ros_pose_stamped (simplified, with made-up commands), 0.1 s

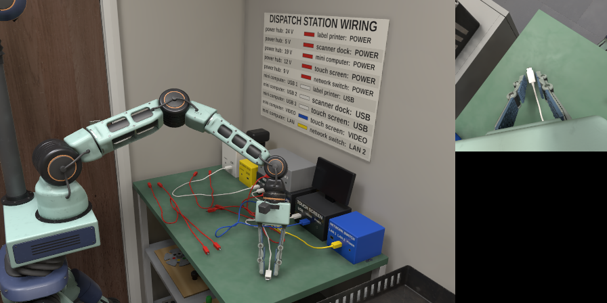R 509 -325 24, -27 -33 -90, -78 63 0, 26. Base. Camera -63 -1112 730, 45 82 -35, 88 -48 1
pose: {position: {x: 0.5086, y: -0.3248, z: 0.0244}, orientation: {x: 0.422, y: -0.880, z: 0.095, w: 0.197}}
gripper: {position: 0.0258}
base: {forward: 0.0000, left: 0.0000, turn_left: 0.000}

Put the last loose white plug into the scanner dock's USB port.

pose: {position: {x: 0.5091, y: -0.3240, z: 0.0244}, orientation: {x: 0.422, y: -0.880, z: 0.094, w: 0.196}}
gripper: {position: 0.0158}
